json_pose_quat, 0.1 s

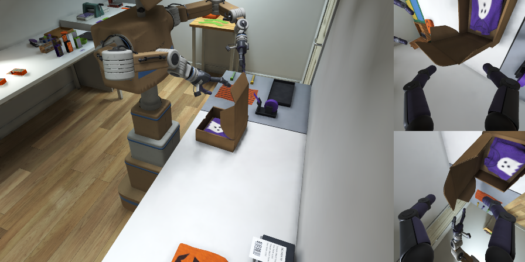R 446 -113 350, 56 57 -61, -79 13 -60, 95, tips 0 -56 146, 0 55 147. L 487 160 333, 29 -72 -63, 3 67 -74, 94, tips 0 56 146, 0 -55 147. Base. Camera 734 -1075 947, -29 71 -64, 93 38 0
{"right": {"position": [0.446, -0.113, 0.350], "rotation": [0.442, -0.660, 0.607, -0.014], "gripper": 0.095, "thumb": [0.000, -0.056, 0.146], "index": [0.000, 0.055, 0.147]}, "left": {"position": [0.487, 0.160, 0.333], "rotation": [0.140, -0.046, 0.902, -0.405], "gripper": 0.094, "thumb": [0.000, 0.056, 0.146], "index": [0.000, -0.055, 0.147]}, "base": [0.000, 0.000, 0.000]}

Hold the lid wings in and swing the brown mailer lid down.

{"right": {"position": [0.449, -0.119, 0.349], "rotation": [0.424, -0.618, 0.661, 0.026], "thumb": [0.000, -0.057, 0.146], "index": [0.000, 0.056, 0.147]}, "left": {"position": [0.489, 0.161, 0.333], "rotation": [0.139, -0.047, 0.902, -0.405], "gripper": 0.095, "index": [0.000, -0.056, 0.147]}}
